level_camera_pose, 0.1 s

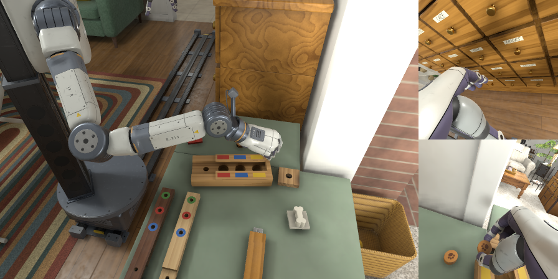R 170 627 620, 30 91 29, 93 -21 -30, 11, tips 15 27 125, 15 63 125, 6 45 63, -10 42 56, -22 42 51. L -202 438 1236, 0 100 0, -92 0 -39, 96, tips 15 12 123, 21 -106 124, 4 -106 125, -13 -107 122, -28 -104 102. Camera 693, -1 68 73, 100 2 0
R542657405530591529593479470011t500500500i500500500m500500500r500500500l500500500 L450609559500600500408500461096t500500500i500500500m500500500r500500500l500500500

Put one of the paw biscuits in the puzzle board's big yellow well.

R537657399527590533596474493000t502512497i502488497r500499501 L449609559500600500408500461096
